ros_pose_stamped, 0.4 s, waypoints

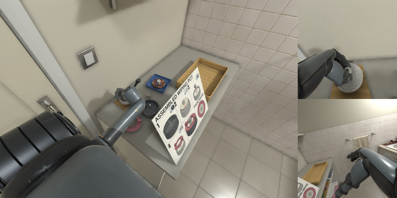R 485 -295 379, 45 65 -61, 88 -44 18, 96, tips 17 -13 122, 29 106 123, 6 107 125, -18 107 121. L 472 509 67, 46 15 -87, 30 -95 0, 16, tips 17 -32 122, 25 -64 124, 6 -65 124, -13 -40 59. Base. Head 38 49. Camera 112 47 695, 51 40 -76, 61 -79 0
right_pose: {position: {x: 0.4851, y: -0.2947, z: 0.3792}, orientation: {x: -0.741, y: -0.504, z: -0.413, w: 0.160}}
right_gripper: {position: 0.0960}
right_thumb: {thumb_x: 0.0168, thumb_y: -0.0126, thumb_z: 0.1220}
right_index: {index_x: 0.0291, index_y: 0.1060, index_z: 0.1235}
right_middle: {middle_x: 0.0056, middle_y: 0.1069, middle_z: 0.1246}
right_ring: {ring_x: -0.0180, ring_y: 0.1068, ring_z: 0.1211}
left_pose: {position: {x: 0.4717, y: 0.5091, z: 0.0666}, orientation: {x: -0.957, y: -0.147, z: -0.249, w: 0.038}}
left_gripper: {position: 0.0160}
left_thumb: {thumb_x: 0.0172, thumb_y: -0.0321, thumb_z: 0.1224}
left_index: {index_x: 0.0250, index_y: -0.0637, index_z: 0.1240}
left_middle: {middle_x: 0.0056, middle_y: -0.0654, middle_z: 0.1238}
left_ring: {ring_x: -0.0133, ring_y: -0.0403, ring_z: 0.0593}
base: {forward: 0.0000, left: 0.0000, turn_left: 0.000}
head: {pan: 0.659, tilt: 0.862}

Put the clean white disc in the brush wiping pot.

right_pose: {position: {x: 0.4849, y: -0.2947, z: 0.3790}, orientation: {x: -0.742, y: -0.504, z: -0.413, w: 0.160}}
left_pose: {position: {x: 0.4784, y: 0.4797, z: 0.1227}, orientation: {x: -0.966, y: -0.050, z: -0.252, w: 0.012}}
left_gripper: {position: 0.0011}
left_thumb: {thumb_x: 0.0196, thumb_y: -0.0556, thumb_z: 0.1135}
left_index: {index_x: 0.0241, index_y: -0.0508, index_z: 0.1199}
left_middle: {middle_x: 0.0056, middle_y: -0.0524, middle_z: 0.1185}
left_ring: {ring_x: -0.0132, ring_y: -0.0412, ring_z: 0.0573}
base: {forward: 0.0000, left: 0.0001, turn_left: 0.000}
